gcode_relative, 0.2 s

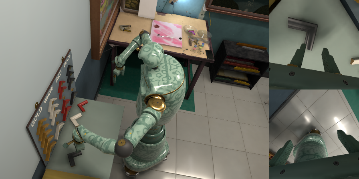R 300 -377 -8, 0 1 -100, -56 -83 0, 110. L 532 361 86, 19 -6 -98, 42 -90 14, 40. Base. Camera 322 1000 1389, -9 -67 -74, -99 0 12

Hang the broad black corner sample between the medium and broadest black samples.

T2 G91 G1 X-5.1 Y1.0 Z-18.6 A1.6 B6.8 C-0.8 S40.4
